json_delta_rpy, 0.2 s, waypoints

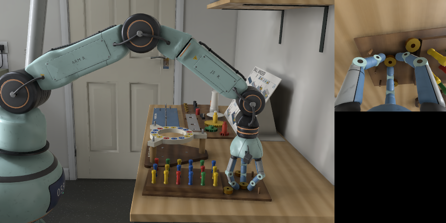R 604 -47 23, 0 0 -100, -75 66 0, 29, tips 0 -21 147, 20 11 147, -20 12 147. Base. Camera 350 -990 485, 2 97 -25, 100 -2 2

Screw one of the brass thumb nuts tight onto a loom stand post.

{"arm": {"position": {"x": -0.1, "y": 0.1, "z": -0.3}, "grip": 0.07, "thumb": {"thumb_x": 0.0, "thumb_y": 6.0, "thumb_z": 0.0}, "index": {"index_x": -5.0, "index_y": -3.0, "index_z": 0.0}, "middle": {"middle_x": 3.6, "middle_y": -2.2, "middle_z": 0.2}}, "base": {"forward": 0.1, "left": 0.0, "turn_left": 0.0}}
